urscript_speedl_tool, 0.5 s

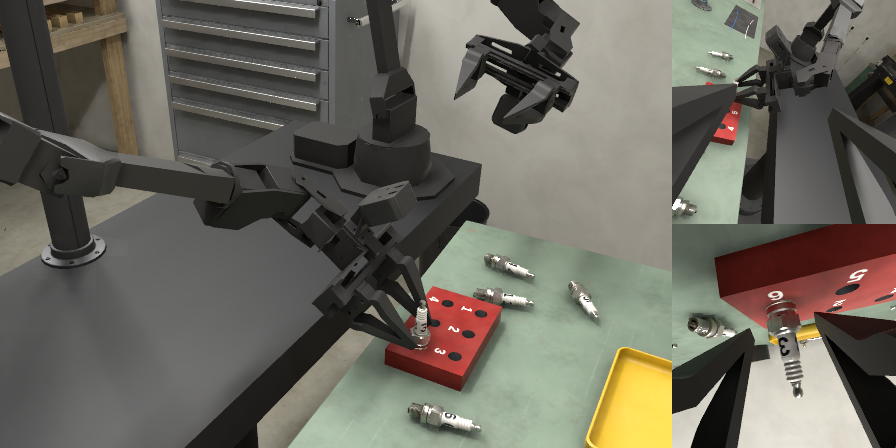R 91 468 596, 70 61 -37, 46 1 89, 44. L 181 284 795, -63 25 -74, -78 -25 58, 66. Camera 514, 0 49 87, 100 0 0

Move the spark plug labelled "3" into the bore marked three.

speedl(in_tool([-0.001, 0.004, 0.022, -0.01, 0.00, 0.00]), a=5) # right
rq_move(197) # right
speedl(in_tool([0.000, 0.000, 0.000, 0.00, 0.00, 0.00]), a=5) # left
rq_move(0) # left
